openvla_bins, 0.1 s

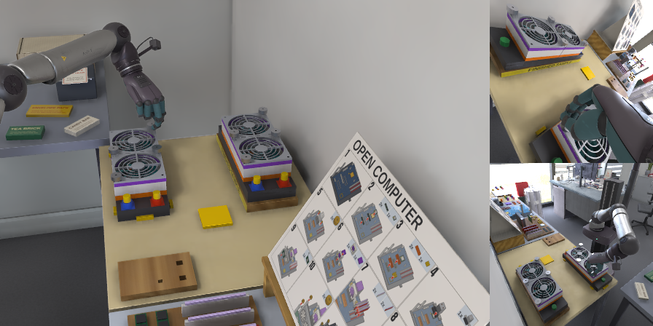R -241 -108 1535, 0 84 54, 69 40 -61, 0, tips 28 48 119, 24 56 125, 7 59 126, -10 43 57, -22 42 52. Base. Camera 848, 2 -84 -54

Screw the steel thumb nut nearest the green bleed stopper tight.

128 128 128 128 128 128 3 128 126 128 128 130 128 128 130 128 128 128 129 128 128 128 128 128 128
